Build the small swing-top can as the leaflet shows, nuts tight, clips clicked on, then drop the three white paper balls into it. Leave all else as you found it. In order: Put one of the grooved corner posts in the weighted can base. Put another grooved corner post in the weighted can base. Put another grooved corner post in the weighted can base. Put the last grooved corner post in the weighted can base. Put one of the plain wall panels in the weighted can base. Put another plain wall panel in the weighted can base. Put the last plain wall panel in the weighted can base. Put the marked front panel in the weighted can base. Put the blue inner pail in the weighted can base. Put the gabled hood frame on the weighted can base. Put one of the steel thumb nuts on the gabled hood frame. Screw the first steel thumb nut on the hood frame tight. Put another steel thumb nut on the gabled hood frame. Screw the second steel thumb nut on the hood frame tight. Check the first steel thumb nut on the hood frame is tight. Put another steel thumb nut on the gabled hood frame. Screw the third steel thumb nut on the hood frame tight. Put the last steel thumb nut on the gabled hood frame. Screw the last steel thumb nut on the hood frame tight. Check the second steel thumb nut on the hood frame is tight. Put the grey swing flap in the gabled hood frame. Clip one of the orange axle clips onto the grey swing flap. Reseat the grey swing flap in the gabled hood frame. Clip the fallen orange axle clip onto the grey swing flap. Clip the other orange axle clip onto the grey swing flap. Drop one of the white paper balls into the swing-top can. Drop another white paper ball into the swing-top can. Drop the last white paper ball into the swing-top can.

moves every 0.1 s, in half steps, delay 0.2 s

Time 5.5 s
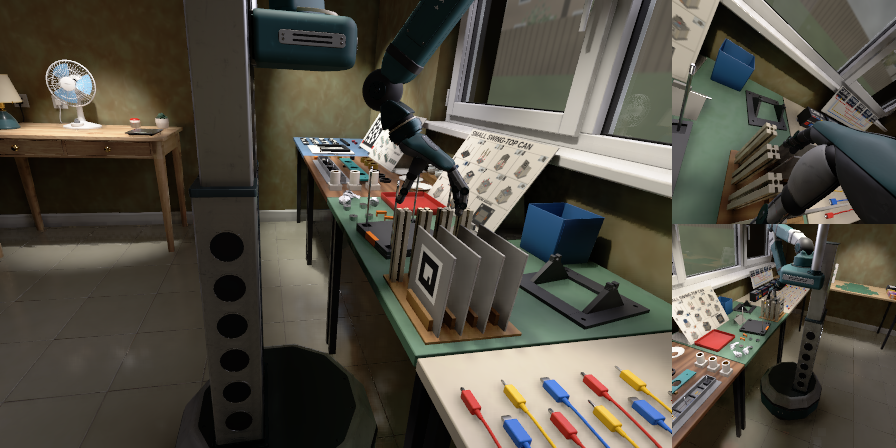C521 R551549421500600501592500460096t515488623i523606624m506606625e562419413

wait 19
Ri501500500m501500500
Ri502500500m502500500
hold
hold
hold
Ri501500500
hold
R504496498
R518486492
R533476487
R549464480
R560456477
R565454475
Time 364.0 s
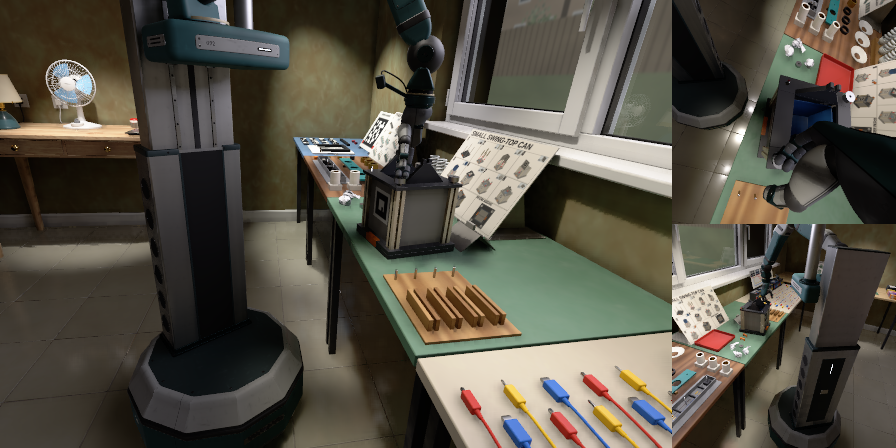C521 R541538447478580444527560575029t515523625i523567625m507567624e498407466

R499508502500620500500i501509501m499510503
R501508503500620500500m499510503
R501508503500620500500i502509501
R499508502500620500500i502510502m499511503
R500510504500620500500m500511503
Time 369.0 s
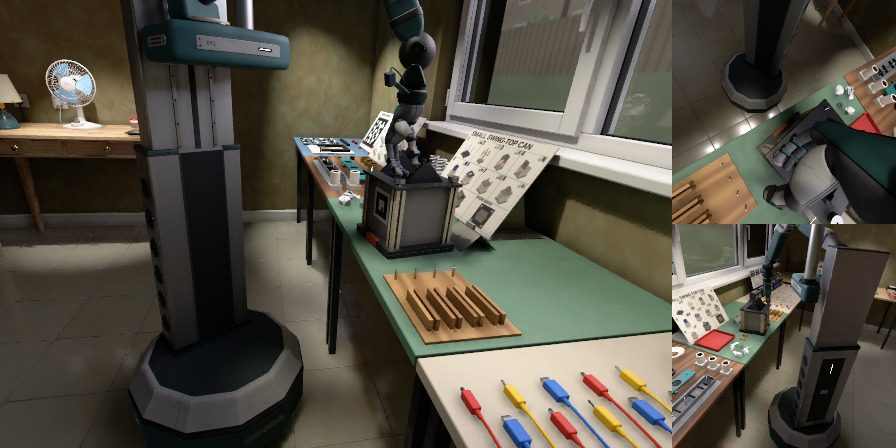C521 R544537447533580450456560567032t515523625i524570626m506570625e497403467

R499512502500484500500
R498512499500546500500
R500510496500594500500i500503500m501504501
R500510496500614500500m500505502
R499510497498618499500i500505501m500506502
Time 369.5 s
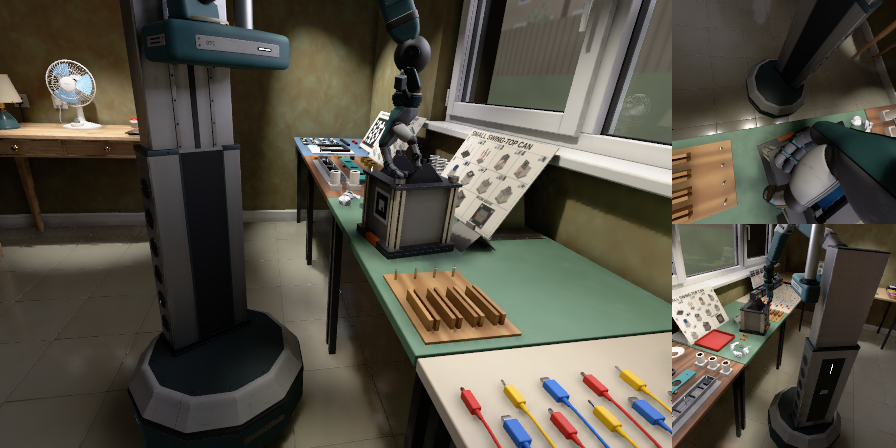C521 R544538448545580460440560553029t515523625i524567625m506566624e497403467

R497508498498620499500m500508503
R497508498498622499500i500506501
R498508499498620499500i501507501m500509503
R497508501498620499500i501508501
R499508502498620499500m499510503
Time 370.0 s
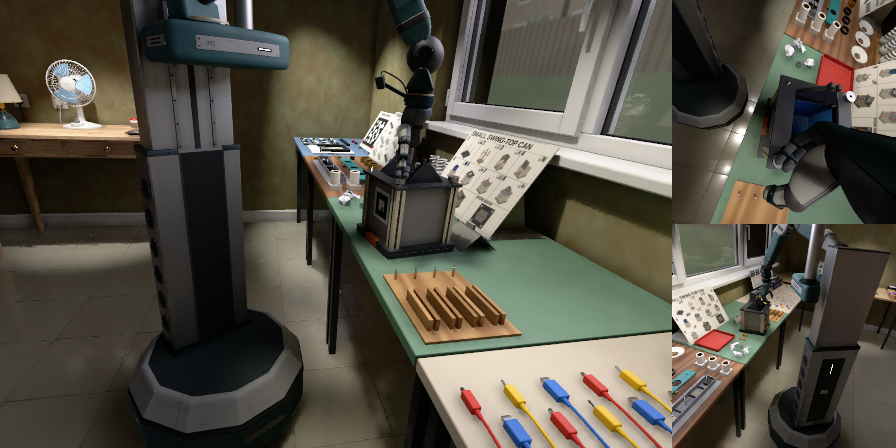C521 R541538447485580442519560578029t515523625i523567625m507567624e498407466

R499508502500620500500i501509502m499511503
R499510502500620500500m499511502
R498510503500620500500i501509501m499511502
R500510504500620500500m499512503
R501510505500620500500i502511501
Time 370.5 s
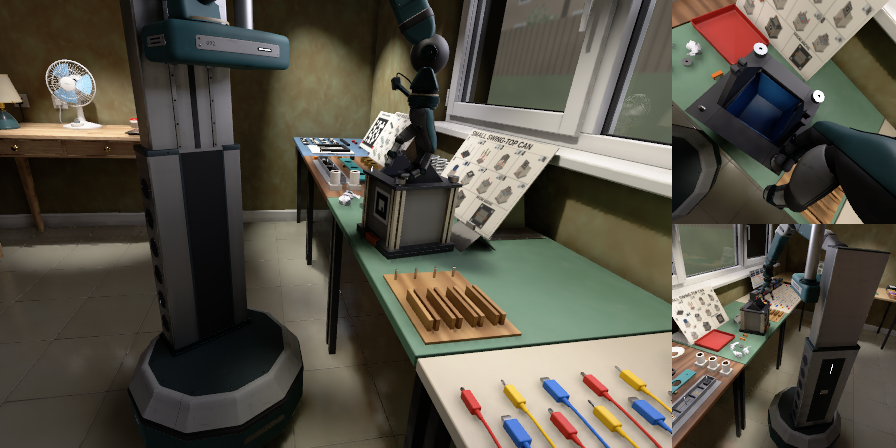C521 R538538450440580493579560509029t515523625i523567625m506568624e498408462

R502510504500620500500m500513503
R501510503501620503500i503511502
R502510504501620503500m501513503
R503512506501620503500i502511502
R504512505501620503500i502511502
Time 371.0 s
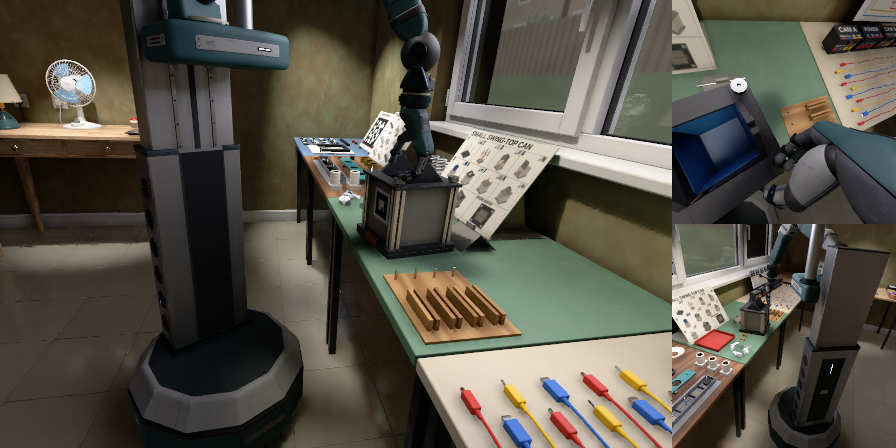C521 R540538452462580546551560438031t515523625i523569625m505569624e496406459

R506514506500620500500m502511504
R507514504500620500500i502510501
R507516504501620503500m502509504
R510516503501620503500
R511516502500618500500i502508501m502508503
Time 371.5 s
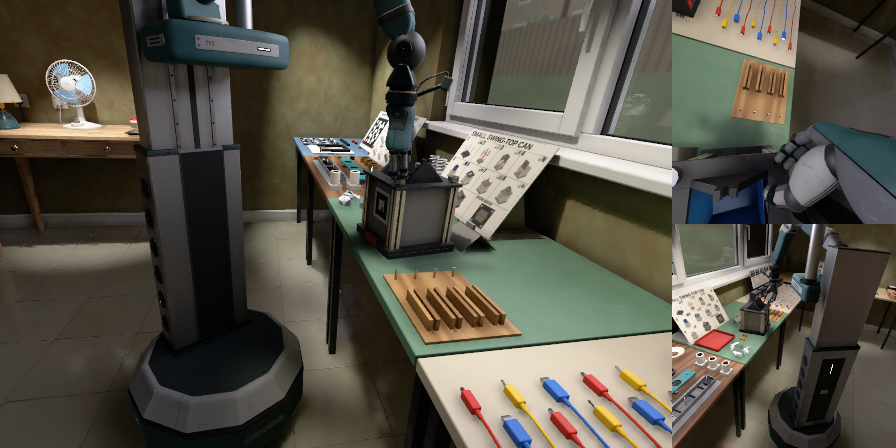C521 R543537452531580552459560431034t515523625i524571626m506573625e494402460

R512518500498618499500m501507503
R513516498498612499500i501506501m501506503
R513508498499570497500m501505502
R512500500499518497500
R509500501499458497500i500503500m500503501
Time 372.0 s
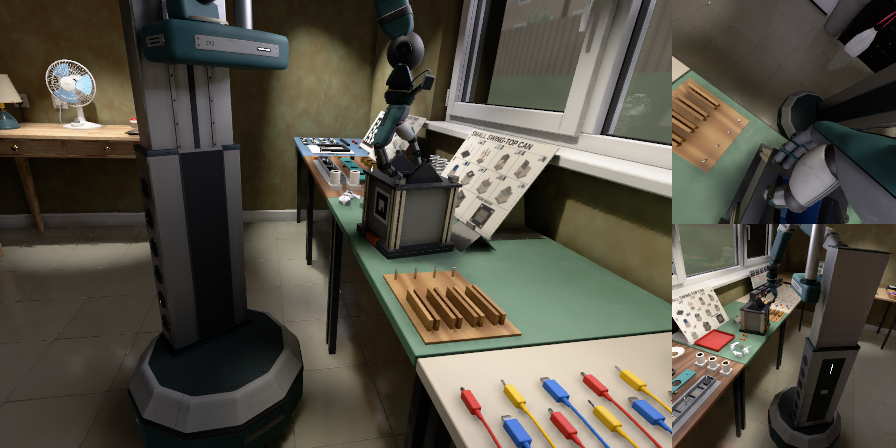C521 R544537450559581504419559495035t515523625i525573626m507573626e495401465

R505502503499410497500i499500500m499500500
R502502504499388497500i499498500m500498500
R501502503501382498500i499497500m500497499
R498502503501382498500i500497499m500497498
R496500502501382498500i500496499m499496498
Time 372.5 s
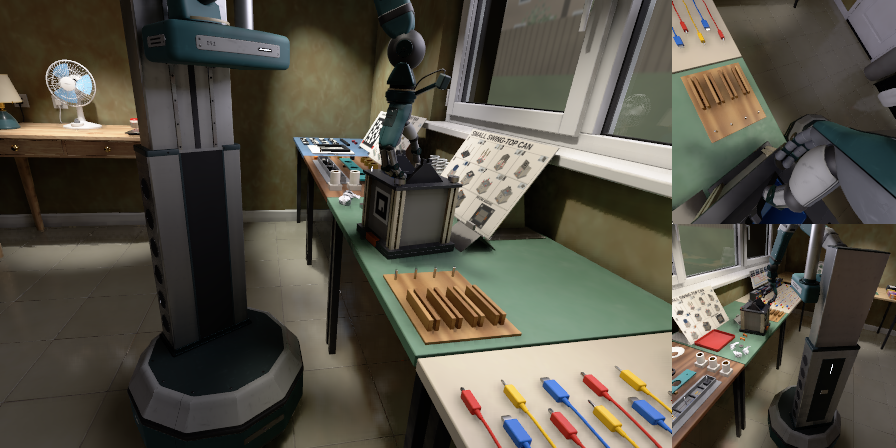C521 R545537452551580531430560460038t515523625i524576626m507576628e494401463

R495500501501384498500
R493500500500384500500i500498500
R494500499500382500500
R497500498500382500500m500499500
R495500497500384500500
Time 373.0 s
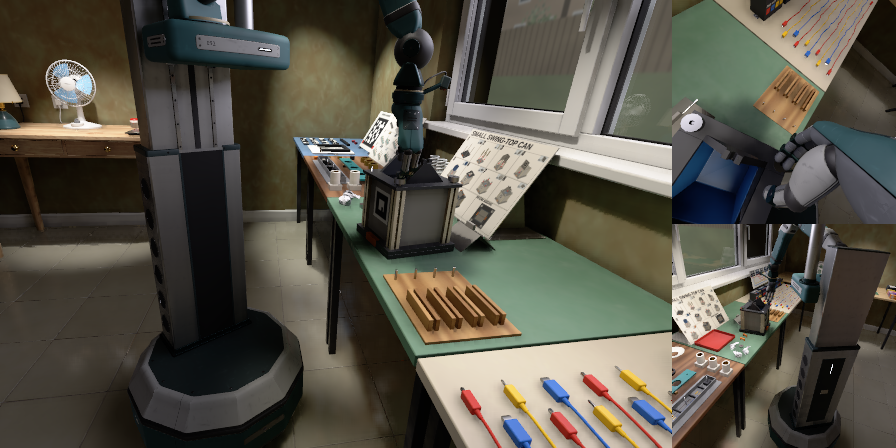C521 R542537454496580560505560420033t515523625i524571625m506571626e494403460

R495500497500392500500
R497500498500432500500
R498500499500476500500
R500500500
hold
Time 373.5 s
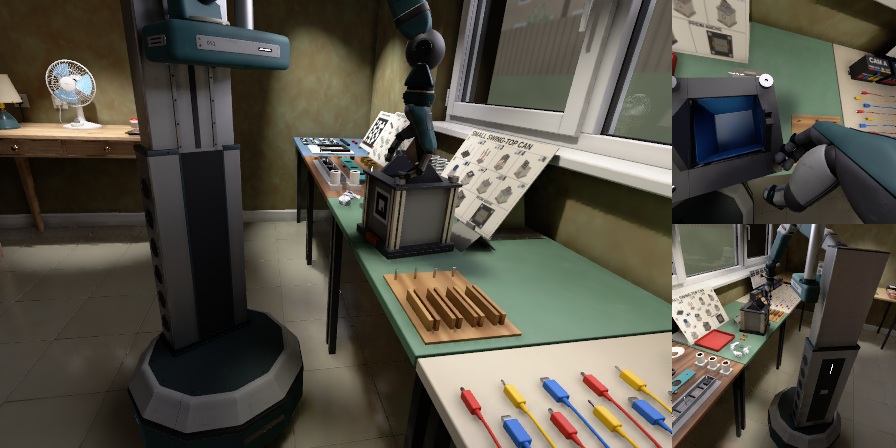C521 R539537452448579531568561459032t515523625i524571626m506570626e496405460

R500500500500492500500
R499500497500450500500
R498500496500408500500
R500500496500388500500
R500500496500384500500
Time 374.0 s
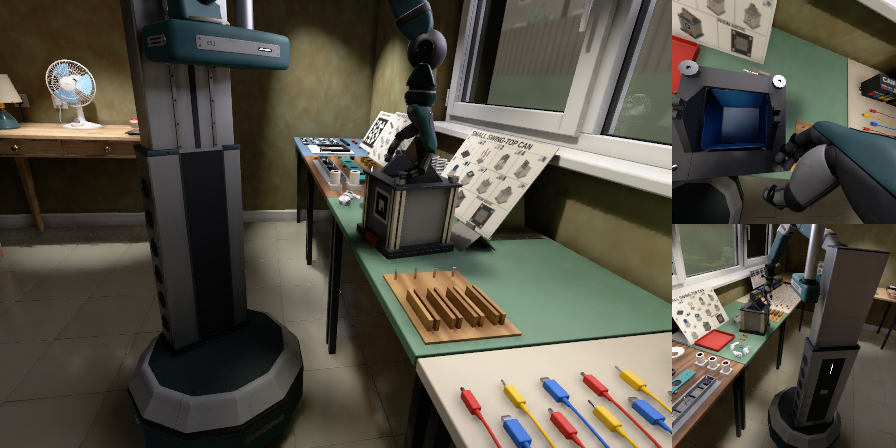C521 R539537451442580517577561478032t515523625i524571626m506570626e496406461

R500500496500384500500
R500500496500382500500
R503500495500382500500
R505500496500384500500
R504500498500384500500
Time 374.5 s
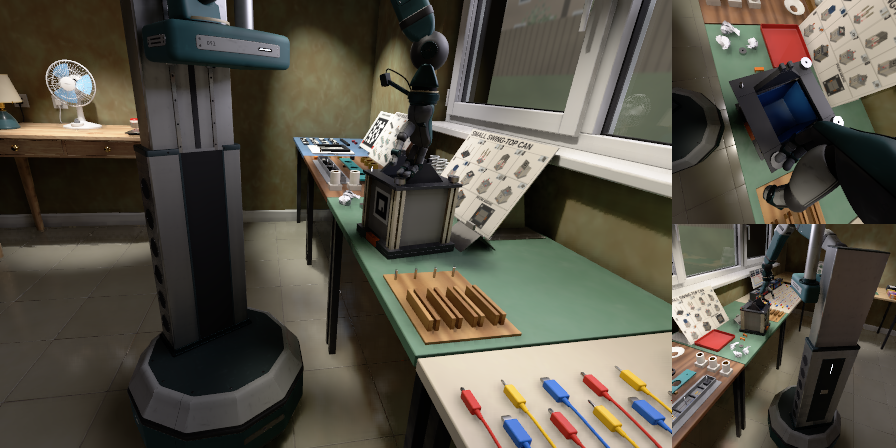C521 R539537447459580456554560559032t515523625i524571626m506570626e498406464

R504500500500384500500
R504500500500382500500
R506500501500382500500
R503504502500382500500
R503508502500392500500
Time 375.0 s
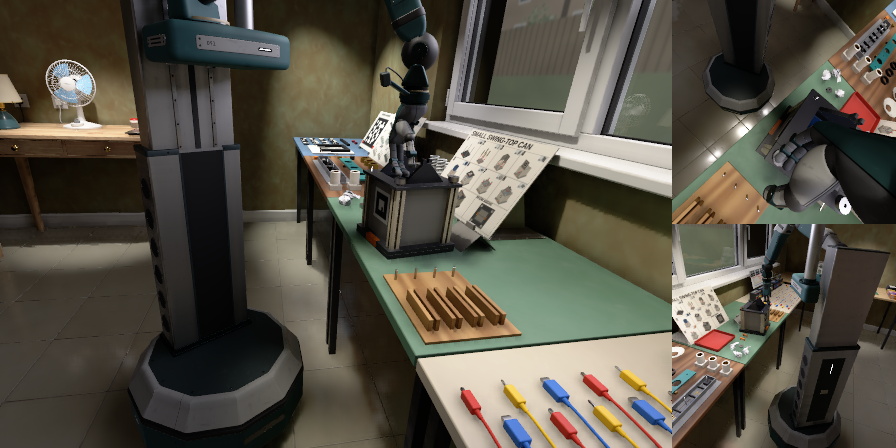C521 R543537447521580444472560575032t515523625i524571626m506570626e497404467

R502512501500434500500
R500514500500484500500
R499512497500546500500
R500510496500594500500m501504501
R500510496500614500500m501505501
